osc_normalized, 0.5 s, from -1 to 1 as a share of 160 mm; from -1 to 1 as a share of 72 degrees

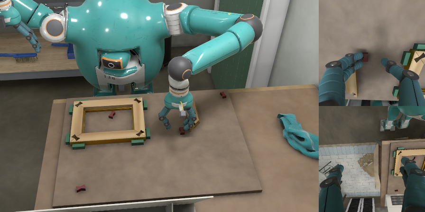R 291 -330 269, 0 0 -100, 0 100 0, 126, tips 0 -75 146, 12 74 147, -12 74 147. L 487 184 62, 0 0 -100, -1 -100 0, 41, tips 0 30 146, 12 -28 147, -12 -29 147. Base. Camera 1339 38 950, -73 7 -68, 10 100 0

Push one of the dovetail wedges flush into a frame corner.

[0.000, 0.000, 0.000, 0.000, 0.000, 0.000, -1.00, 0.000, 0.000, 0.000, 0.000, 0.000, 0.000, 0.000, 0.000, 0.000, 0.077, -0.041, -0.116, 0.000, 0.001, 0.006, 0.35, 0.000, 0.000, 0.000, 0.000, 0.000, 0.000, 0.000, 0.000, 0.000, 0.000, 0.000, 0.000]
